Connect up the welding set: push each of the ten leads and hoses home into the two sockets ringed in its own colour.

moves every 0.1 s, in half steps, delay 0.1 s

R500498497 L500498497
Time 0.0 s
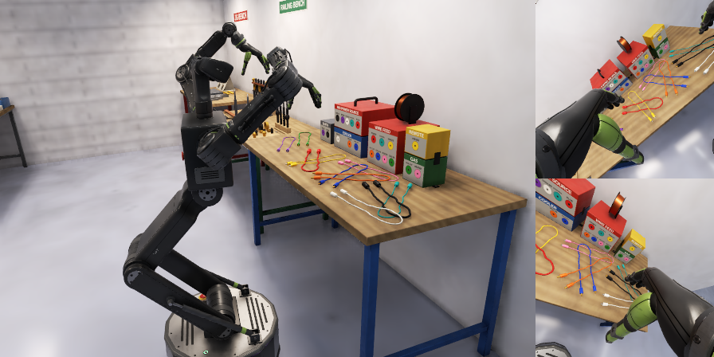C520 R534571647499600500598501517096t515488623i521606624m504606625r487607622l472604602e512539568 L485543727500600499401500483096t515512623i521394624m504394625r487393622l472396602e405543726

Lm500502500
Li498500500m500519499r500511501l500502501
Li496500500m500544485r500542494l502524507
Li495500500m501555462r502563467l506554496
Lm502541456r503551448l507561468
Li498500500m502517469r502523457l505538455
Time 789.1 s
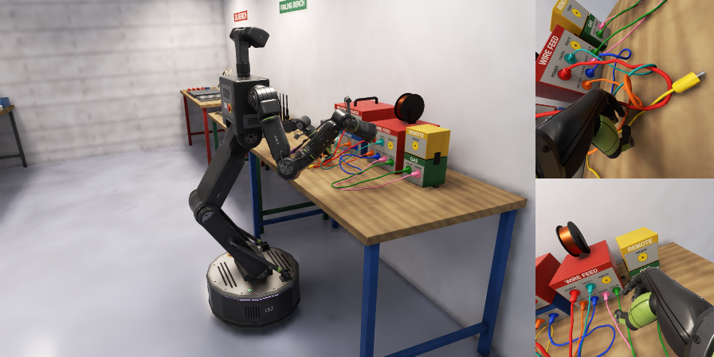C520 R605610672516561577598500479019t515523624i515571625m506543574r490540566l479539559e516632631 L570661750517597518423501564009t517470607i518436608m507456574r490460566l478460559e489629807

Li500501499
hold
L496502499502498501500
L496504499503492502500
L497504498503486500500
L498504499503484500500
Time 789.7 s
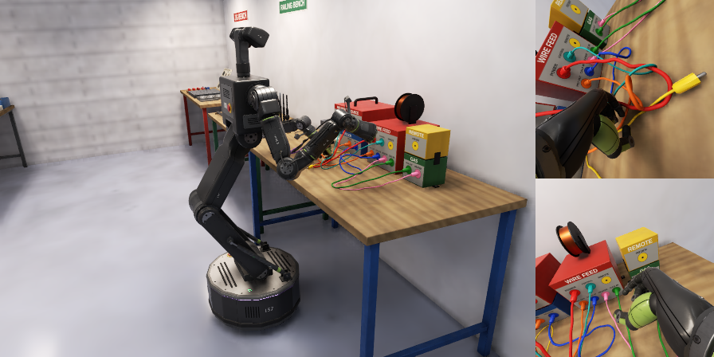C520 R605610672516561577598500479019t515523624i515571625m506543574r490540566l479539559e516632631 L570662750515597520421500561008t517470607i518437607m507456574r490460566l478460559e490629807

L497506500503484500500i500499500
L499506502504484501500
L500508500504484501500
L500510500502486501500i500500501
L497512500502490501500
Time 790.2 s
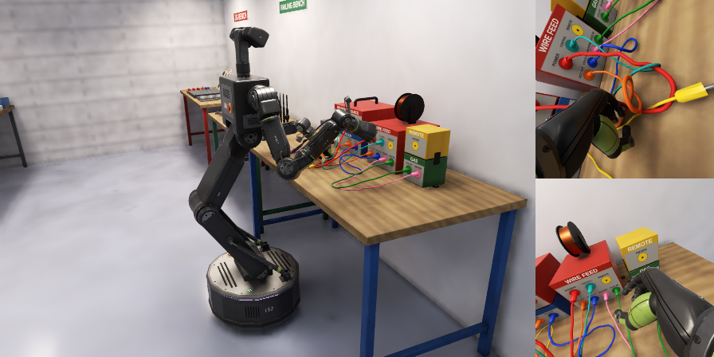C520 R605610672516561577598500479019t515523624i515571625m506543574r490540566l479539559e516632631 L570663749513596524413499549009t517470607i518436607m507456574r490460566l478460559e489631802

L497514500502494501500
L496516502
L496516502
L496518502
L497498500500500500500
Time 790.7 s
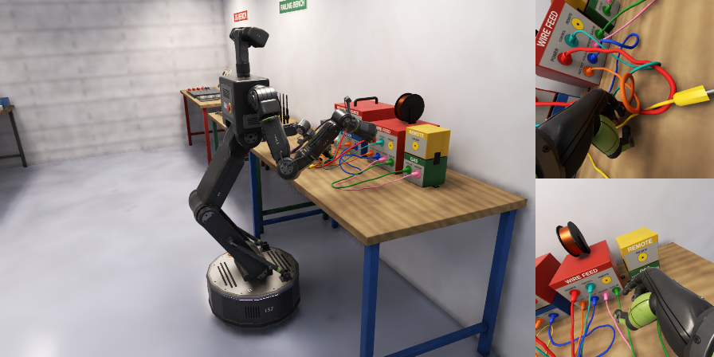C520 R605610672516561577598500479019t515523624i515571625m506543574r490540566l479539559e516632631 L571665749513596524411501545009t517470607i517435608m507456574r490460566l478460559e488633800

L494494501500500503500i500502500
hold
Li500502499
hold
hold
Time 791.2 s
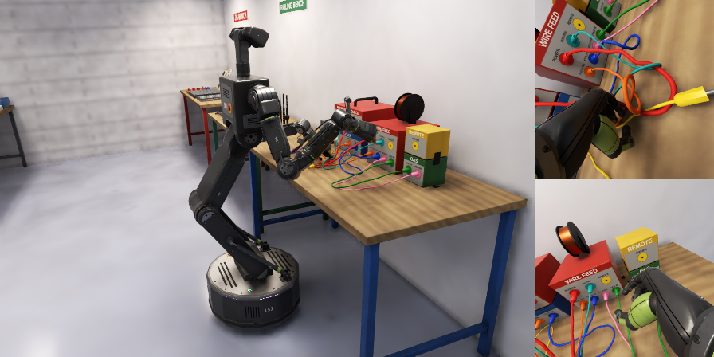C520 R606610672516561577598500479019t515523624i515571625m506543574r490540566l479539559e516632631 L570664749513596524411501545009t517470607i518436608m507456574r490460566l478460559e488633800

L496510502502500504500
L496516502
L494514501
Li500501500
hold
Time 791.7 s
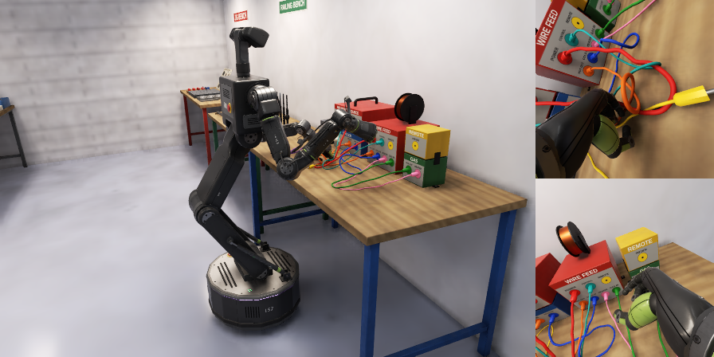C520 R605610672516561577598500479019t515523624i515571625m506543574r490540566l479539559e516632631 L571665749513596524410501544009t517470607i518436608m507456574r490460566l478460559e488633800

hold
L494512501
L494516501
Li501502500
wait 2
L493514502507502500500
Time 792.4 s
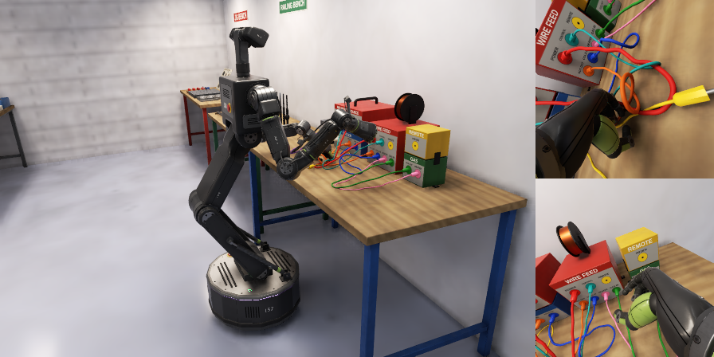C520 R605610672517561577598500479019t515523624i515571625m506543574r490540566l479539559e516632631 L571666749513596524410501544009t517470607i518436608m507456574r490460566l478460559e488633800

L490512503511500496500
L490512503510498493500
L492512501509498494500i501502499
L492514501511498496500
L492516501512498494500i501503499
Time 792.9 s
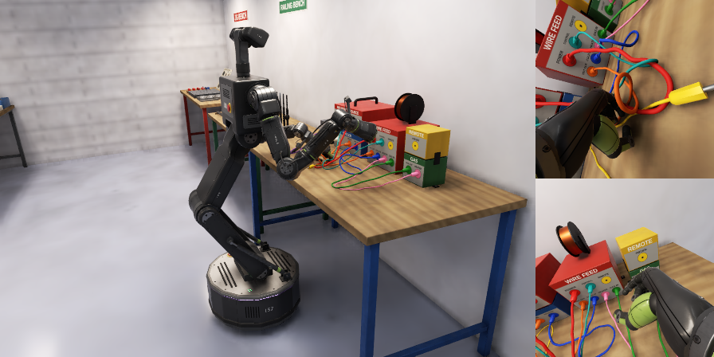C520 R605610672516561577598500479019t515523624i515571625m506543574r490540566l479539559e516632631 L571666750520593530410506543009t517470607i518436608m507456574r490460566l478460559e486634799

L492518504510498493500
L492518504509498494500
hold
hold
Li501503500
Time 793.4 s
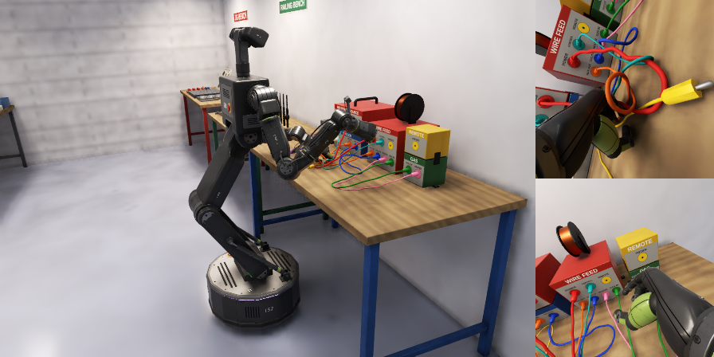C520 R605610672517561577598500479019t515523624i515571625m506543574r490540566l479539559e516632631 L571666750527590536409511541009t517470606i518436608m507456574r490460566l478460559e483636798

hold
hold
Li501504500
L493512502t501495500i501507500
Li501506500
Lt500496500i500501499
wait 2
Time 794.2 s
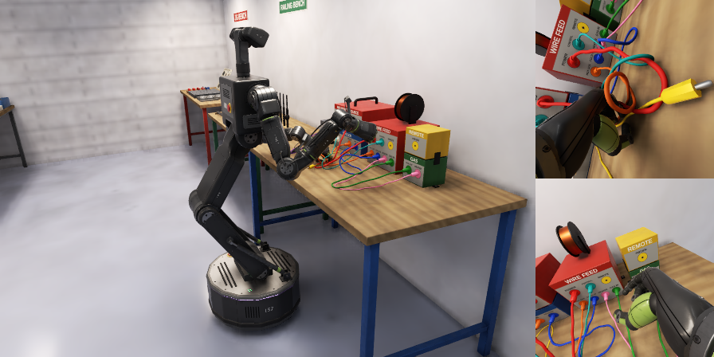C520 R605610672516561577598500479019t515523624i515571625m506543574r490540566l479539559e516632631 L570667750526590536409510541004t518465606i518437608m507456574r490460566l478460559e483636798

Lt500499500
Lt500502499i500502499
Lt501500498i501505498m500500498r500500498l501500499
Lt501496497i502508496m500500497r500500497l501500497
Lt501494497i502509496m500500497
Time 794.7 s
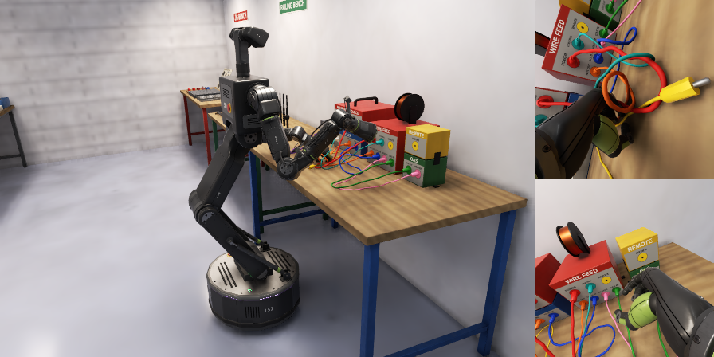C520 R605610672516561577598500479019t515523624i515571625m506543574r490540566l479539559e516632631 L570667750526590536409510541003t518465605i518437607m507456573r490460565l479460559e483636798

Lt500499502i500499501m500500502r500500501l500501502
Lt499501503
hold
L495510504503502502500t500500501
Lt500498500
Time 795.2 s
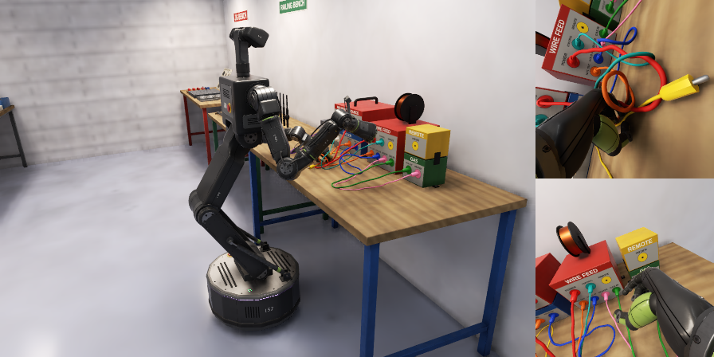C520 R605610672517561577598500479019t515523624i515571625m506543574r490540566l479539559e516632631 L570667750526590536409510541001t517462606i518436608m507456574r490460566l479461560e483636798

Lt500497500
Lt500499500i500501500
Li500501500
L496510502i500501500
Li500501500
Lt500503500i500501500
Lt500502499i500503499m500500499l500499499
Lt501497497i501507497m500500497r500500497l501500498
Lt501494496i502509496l501500497
Lm500500497r500500497l501500497
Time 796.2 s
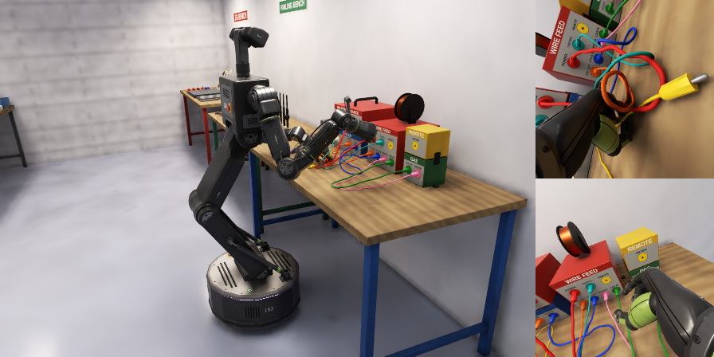C520 R605610672517561577598500479019t515523624i515571625m506543574r490540566l479539559e516632631 L570667750527589536410510542000t518461605i518436607m507456573r490460565l479461559e483636798

Lt499502503i499498502m500500503r500500503l500500502
Lt499504504
Li499497502
Lt500498501
hold
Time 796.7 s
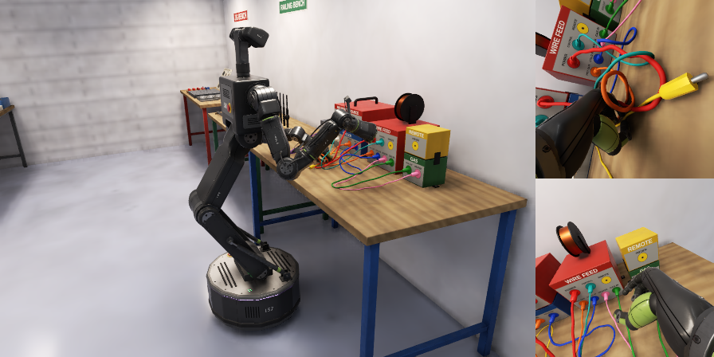C520 R605610672517561577598500479019t515523624i515571625m506543574r490540566l479539559e516632631 L570667750527589536410510542000t517460606i517435608m507456574r490460566l479461560e483636798

Lt500497500
Lt500497500
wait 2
Lt500497500
Lt500501499
Lt501498498i501505498m500500498r500500498l500500498
Lt500498500i501505500m499500500r499500500l500499500
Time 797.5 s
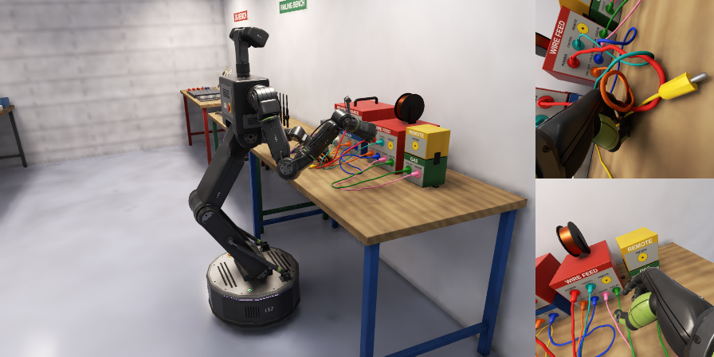C520 R605610672517561577598500479019t515523624i515571625m506543574r490540566l479539559e516632631 L570667750527589536410510542000t518455606i517435608m507456574r490460566l479461560e483636798

Lt500498501l500499500
Li501505500m500500501r500500501l500500501
Li501506500
hold
Lt500499499i501503498
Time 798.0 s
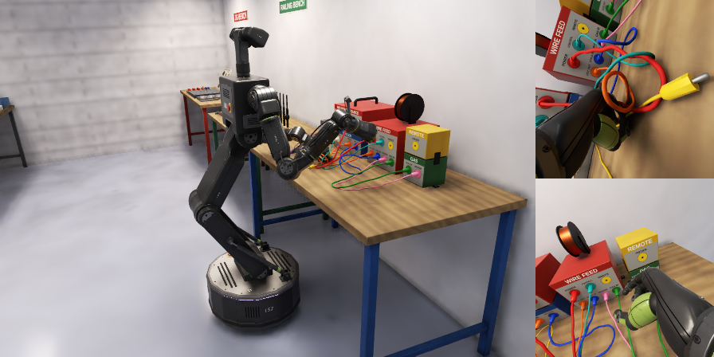C520 R605610672517561577598500479019t515523624i515571625m506543574r490540566l479539559e516632631 L570667750527589536410511542000t518453606i518438609m506456574r490460566l479461560e483636798

Lt500495497i501506496m500500498r500500498l500500498
Lt501492495i502509495m500500497r500500497l501500497
Lt501492495m500500497
Lt501491495i502511495m500500497r500500497l501499497
L494504505t501491494i502512494m500500497r500500497
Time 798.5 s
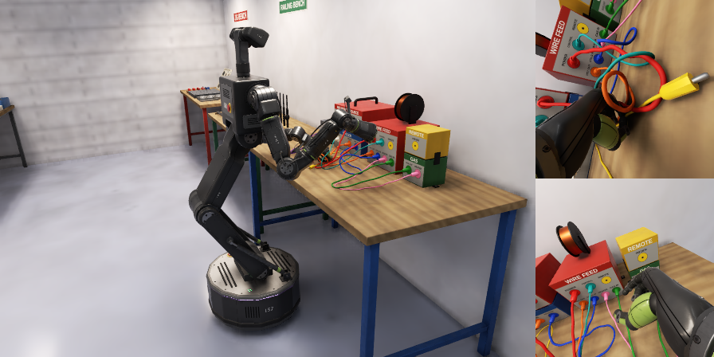C520 R605610672516561577598500479019t515523624i515571625m506543574r490540566l479539559e516632631 L570667750527589536410510542000t518452605i518438608m507456571r490460563l479461557e483636798

L492498507t502491494m500500497r500500497l500500498
L490492513m500500497r500500497l500500498
L488484516m500500497l500500498
L486478519m500500497r500499497l500499498
L486474519m500500497l500499498
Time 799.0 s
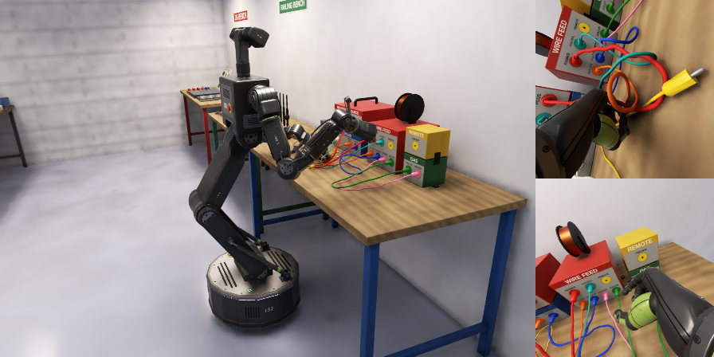C520 R605610672516561577598500479019t515523624i515571625m506543574r490540566l479539559e516632631 L568664752526589537410509542000t518452606i518438608m507456566r490460559l479460553e483635800

L491482516t502490493m500500497
Lm500499498r499499499l500499499
Lr499499499l500499499
hold
L499496502r500499499
L498494503499498502500
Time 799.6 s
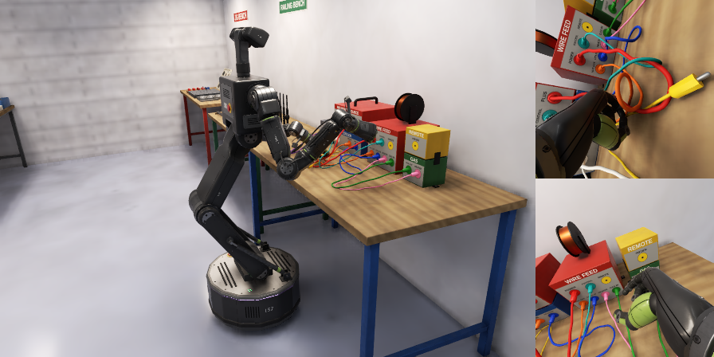C520 R606610672516561577598500479019t515523624i515571625m506543574r490540566l479539559e516632631 L567661754526589537410508542000t518452606i518438609m507455563r490458557l478458551e482634802

L496492509498498503500r500499499
L494486515497496508500
L490482520496494509500
L489478524493492510500
L488478526493492510500
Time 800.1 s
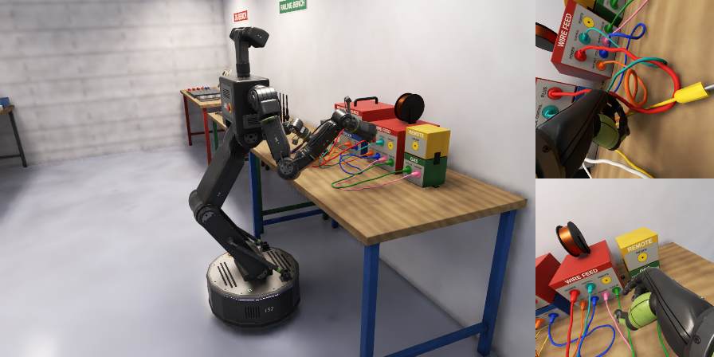C520 R605610672516561577598500479019t515523624i515571625m506543574r490540566l479539559e516632631 L566659757520591535408505539000t518452606i518438609m507455563r490457556l478458551e482634803

L485478527493492510500
L483478527492492507500
L483480527492492507500
L481482529492492507500
L480484527492490504500
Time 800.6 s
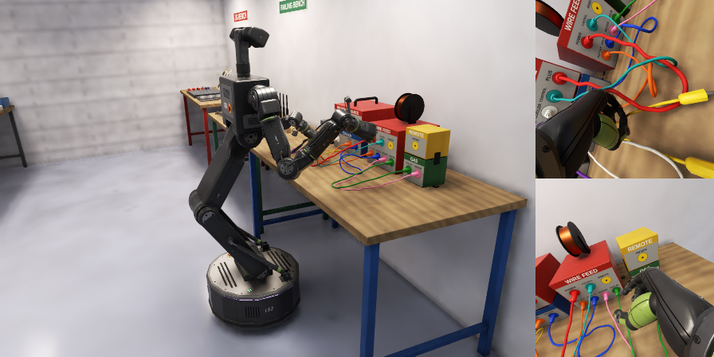C520 R605610672516561577598500479019t515523624i515571625m506543574r490540566l479539559e516632631 L562654764511595530405500532000t518452606i518438608m507455563r490457556l478458551e481632807

L478484526492490501500
L478484526492492501500
L479486525493492502500e485492521
L482488521493492502500
L487488518494494501500
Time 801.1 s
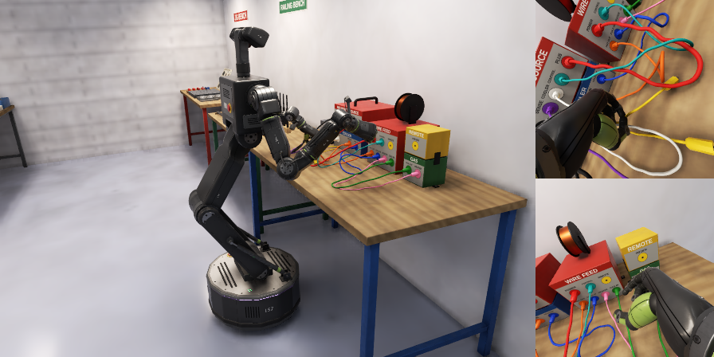C520 R605610672516561577598500479019t515523624i515571625m506543574r490540566l479539559e516632631 L557650770506597523403500525000t518452606i518438608m507455563r490457556l478458551e477631812

L489492512496496502500
L492496507
L495498504
hold
hold
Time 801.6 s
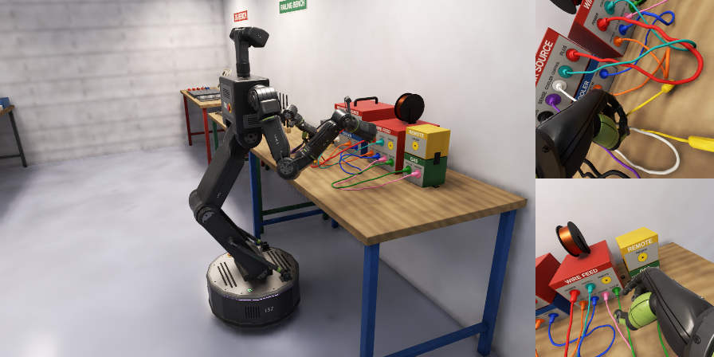C520 R605610672516561577598500479019t515523624i515571625m506543574r490540566l479539559e516632631 L555649773504598521402499521000t518452606i518438608m507455563r490457556l478458551e475630814

L499498502498500499500
L499496502
L496490502497498500500
L493482502493498502500
L491466506486496502500
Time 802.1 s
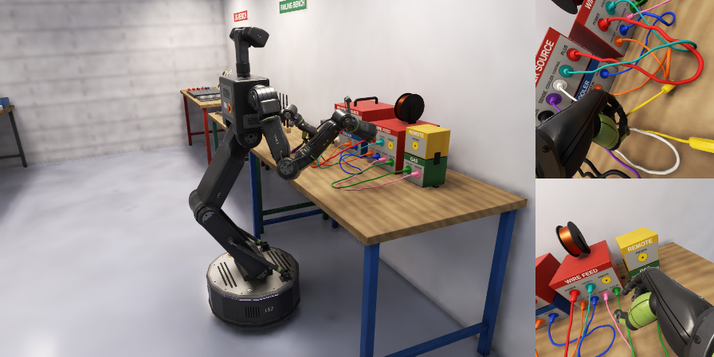C520 R605610672516561577598500479019t515523624i515571625m506543574r490540566l479539559e516632631 L554648773504598520402500521000t518452606i518438608m507455563r490457556l478458551e475630814

L488452509480494503500
L485442507475492504500
L483438503473490503500
L482438497475488504500
L480440490476488502500
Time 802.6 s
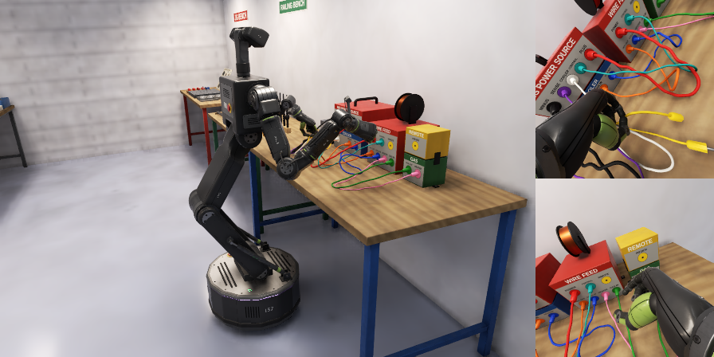C520 R606610672516561577598500479019t515523624i515571625m506543574r490540566l479539559e516632631 L551636774501600501401500515000t518452606i518438608m507455563r490457556l478458551e476628816

L481442486476488502500
L482446484479488502500e523490502
L485454484482488501500e523480517
L487464488486492502500e515476523
L489474492490494500500e510480520
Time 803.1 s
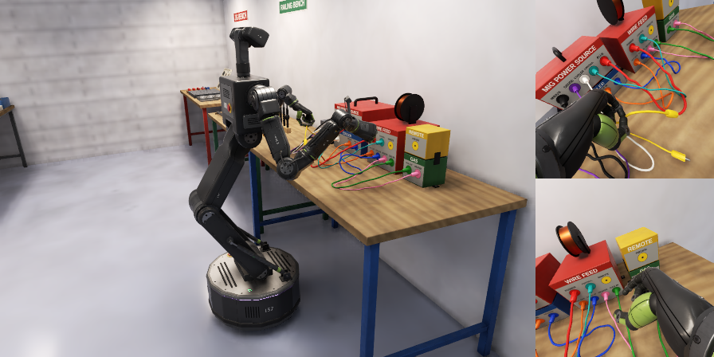C520 R606610672516561577598500479019t515523624i515571625m506543574r490540566l479539559e516632631 L547621769500598481400501503000t518452606i518438608m507455563r490457556l478458551e481626816

L492482497493496500500e504486515
Le501494508
L497496500
hold
hold
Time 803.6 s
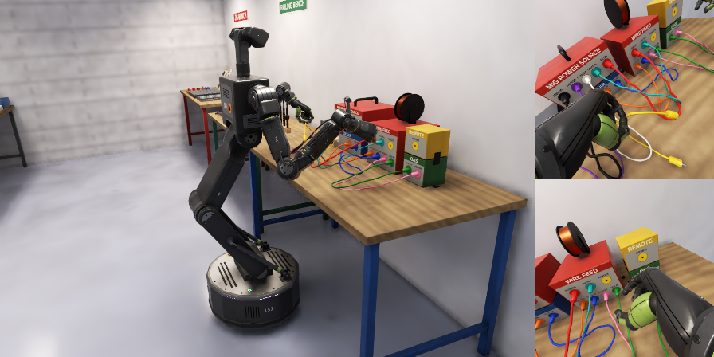C520 R605610672516561577598500479019t515523624i515571625m506543574r490540566l479539559e516632631 L546617768500597475400500500000t518452606i518438608m507455563r490457556l478458551e482623820

hold
hold
hold
hold
hold
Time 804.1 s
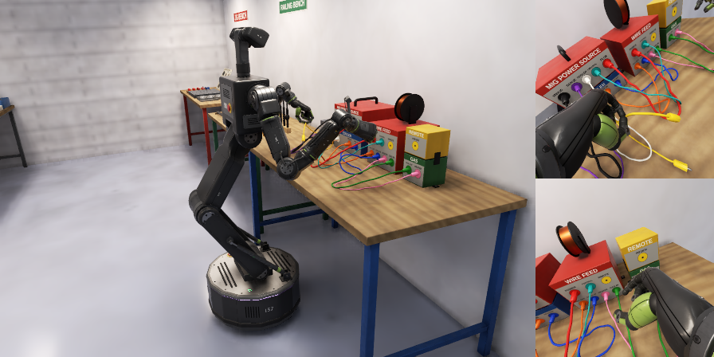C520 R606610672516561577598500479019t515523624i515571625m506543574r490540566l479539559e516632631 L546617768500597475400500501000t518452606i518438608m507455563r490457556l478458551e482623820

hold
hold
hold
hold
hold
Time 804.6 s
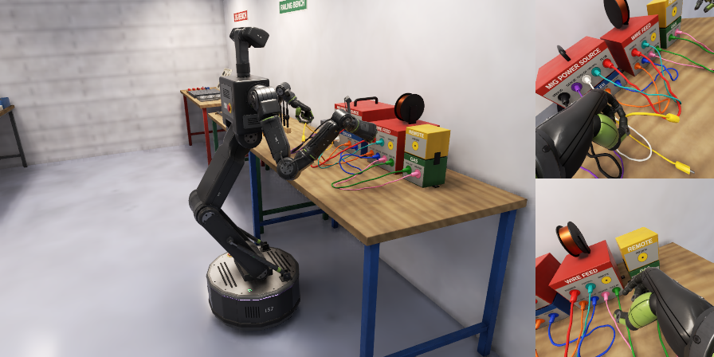C520 R606610672516561577598500479019t515523624i515571625m506543574r490540566l479539559e516632631 L546617768500597475400500501000t518452606i518438608m507455563r490457556l478458551e482623820

hold
hold
hold
hold
hold
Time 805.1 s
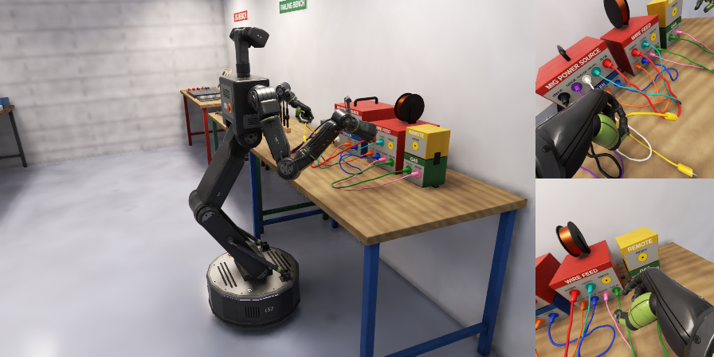C520 R605610672516561577598500479019t515523624i515571625m506543574r490540566l479539559e516632631 L546617768500597475400500501000t518452606i518438608m507455563r490457556l478458551e482623820

hold
hold
hold
hold
hold
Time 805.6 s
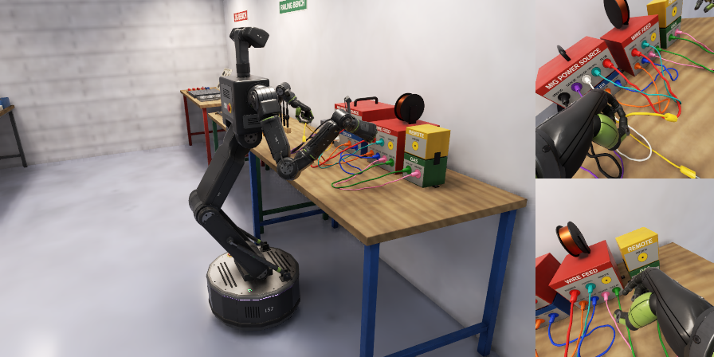C520 R605610672516561577598500479019t515523624i515571625m506543574r490540566l479539559e516632631 L546617768500597475400500501000t518452606i518438608m507455563r490457556l478458551e482623820

hold
hold
hold
hold
hold
